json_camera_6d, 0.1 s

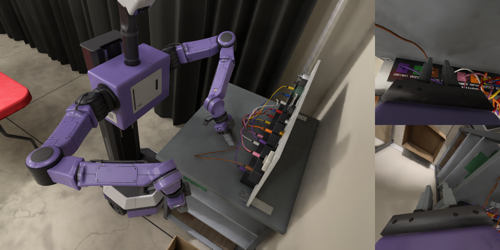R -17 269 774, 21 64 74, -19 -72 67, 27. L 220 76 1105, 48 81 34, 53 -58 62, 27. Base. Camera 1674, 8 -69 -72
{"right": {"position": [-0.017, 0.269, 0.774], "rotation": [-0.959, 0.281, 0.026, -0.192, -0.718, 0.669], "gripper": 0.027}, "left": {"position": [0.220, 0.076, 1.105], "rotation": [-0.699, 0.113, 0.706, 0.532, -0.578, 0.619], "gripper": 0.027}, "base": [0.000, 0.000, 0.000]}

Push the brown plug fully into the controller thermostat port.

{"right": {"position": [-0.017, 0.269, 0.774], "rotation": [-0.959, 0.282, 0.027, -0.192, -0.718, 0.669], "gripper": 0.027}, "left": {"position": [0.222, 0.078, 1.103], "rotation": [-0.698, 0.115, 0.707, 0.533, -0.576, 0.620], "gripper": 0.027}, "base": [0.000, 0.000, 0.000]}
